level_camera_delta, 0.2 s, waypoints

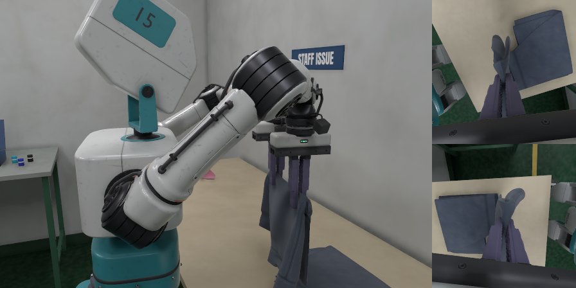R 188 315 793, 0 100 0, -99 0 -14, 8. L 164 314 959, 0 100 0, 99 0 15, 7. Base. Camera 1441, 0 21 98, 100 2 0

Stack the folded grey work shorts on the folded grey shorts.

R504502504500498500498 L500502504500498500498 B500500500
